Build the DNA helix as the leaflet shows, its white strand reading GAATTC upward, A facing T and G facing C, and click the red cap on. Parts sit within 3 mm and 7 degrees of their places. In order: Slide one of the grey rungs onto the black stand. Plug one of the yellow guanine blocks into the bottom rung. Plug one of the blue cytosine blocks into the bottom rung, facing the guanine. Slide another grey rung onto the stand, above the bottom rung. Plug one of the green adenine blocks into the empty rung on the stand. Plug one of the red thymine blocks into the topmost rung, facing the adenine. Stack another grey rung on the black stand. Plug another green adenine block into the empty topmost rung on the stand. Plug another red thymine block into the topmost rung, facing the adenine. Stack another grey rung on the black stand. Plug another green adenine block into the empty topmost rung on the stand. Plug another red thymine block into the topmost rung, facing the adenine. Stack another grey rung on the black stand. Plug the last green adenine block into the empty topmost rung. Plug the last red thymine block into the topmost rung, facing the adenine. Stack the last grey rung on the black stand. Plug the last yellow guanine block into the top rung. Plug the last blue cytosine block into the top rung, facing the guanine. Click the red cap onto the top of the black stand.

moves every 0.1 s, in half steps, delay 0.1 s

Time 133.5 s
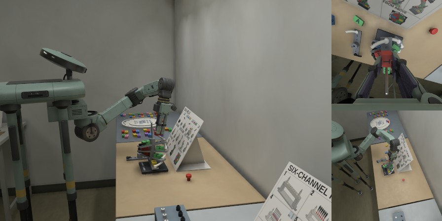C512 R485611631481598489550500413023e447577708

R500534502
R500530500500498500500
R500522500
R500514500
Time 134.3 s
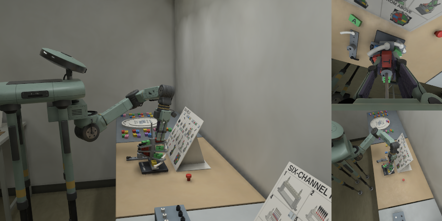C512 R485620631481598489551500414023e447580711

hold
hold
hold
R500500500500500500512
hold
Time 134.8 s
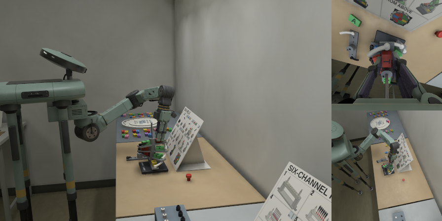C512 R485621631481598489551500414023e447581711

hold
hold
R500490500
R500470500
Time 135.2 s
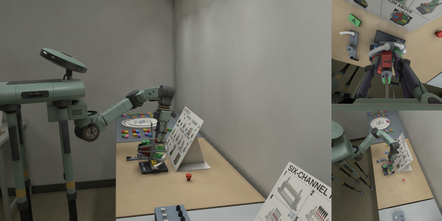C512 R485621631481598489551500414035e447581711

R501454512498496500511
R501444530498488502500
R505456560497474506500
R506484590493460509500
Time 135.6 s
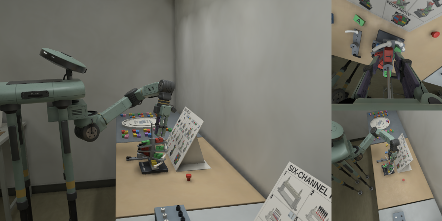C512 R486612634482597488554500416043e445577711

R508506610491452509500e441524579
R507516616491452509500
R503518614493454509500
R501518615493456507500
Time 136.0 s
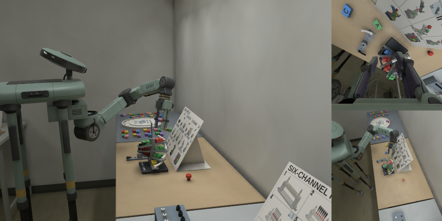C512 R487611656482595475579499438046e432581726

R501518617491456505500
R499518617491456505500
R499518617490458503500
R501518615492460503500
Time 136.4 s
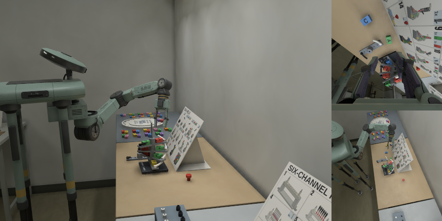C512 R487615681488592463595500468046e415586739

R505522616492460503500
R511526614492460501500
R521532610492460499500e464532520
R532538605494460499500e478532515
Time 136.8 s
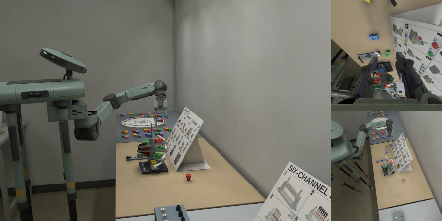C512 R487620707499589454600500498046e402591746

R545546598494460499500e493530509
R555552590494462499500e509532505
R559558576496464498500e521534504
R559560562498470498500
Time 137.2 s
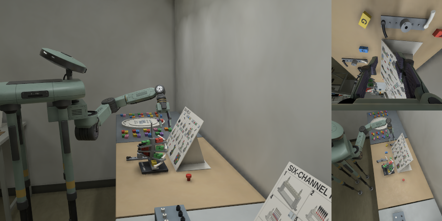C512 R496629728514586451596500528046e400599748

R547556543498478498500
R531546523500486498500
R517528508
R506514501
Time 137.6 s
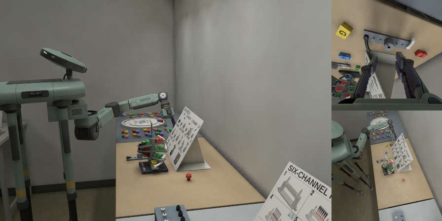C512 R505641739523585452590501544046e405605748

hold
R500500500500498500500
hold
hold
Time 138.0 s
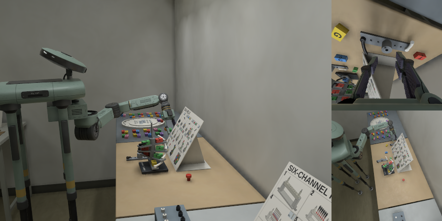C512 R506643739524585453589500545046e405606748

R502516498
R502532498
R500538498500502498500
R500534498
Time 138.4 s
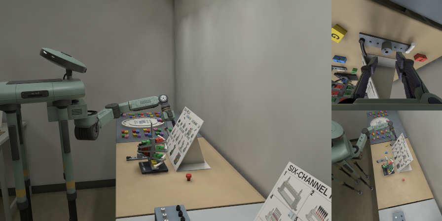C512 R506646739524585453589500545046e405607748

R500530500500500500500
R500522500
R500514500
R500510500
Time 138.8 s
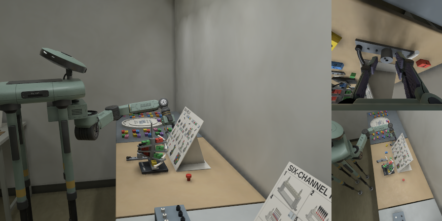C512 R506652739524585453589500545046e404611749

hold
hold
R500500500500500500460
R500500500500500500460
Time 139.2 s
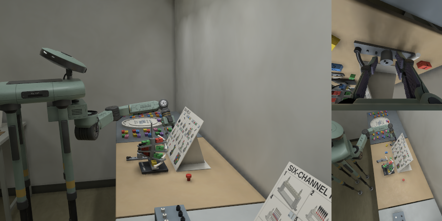C512 R506654739524585453589500545046e404611749

R500500500500500500460
R500500500500500500460
hold
hold
